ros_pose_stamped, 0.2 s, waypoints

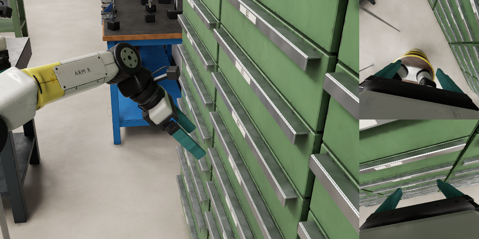R 645 -355 146, 46 -45 -76, -71 -71 0, 110. L 355 -16 266, 0 0 -100, 0 -100 0, 110. Camera -115 -861 681, 72 52 -47, 59 -81 1
right_pose: {position: {x: 0.6450, y: -0.3550, z: 0.1457}, orientation: {x: 0.868, y: -0.359, z: 0.318, w: 0.130}}
right_gripper: {position: 0.1100}
left_pose: {position: {x: 0.3554, y: -0.0165, z: 0.2657}, orientation: {x: -1.000, y: 0.000, z: 0.001, w: 0.000}}
left_gripper: {position: 0.1100}

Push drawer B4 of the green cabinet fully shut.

right_pose: {position: {x: 0.6436, y: -0.3548, z: 0.1468}, orientation: {x: 0.868, y: -0.359, z: 0.318, w: 0.130}}
left_pose: {position: {x: 0.3553, y: -0.0164, z: 0.2658}, orientation: {x: -1.000, y: 0.000, z: 0.000, w: 0.000}}
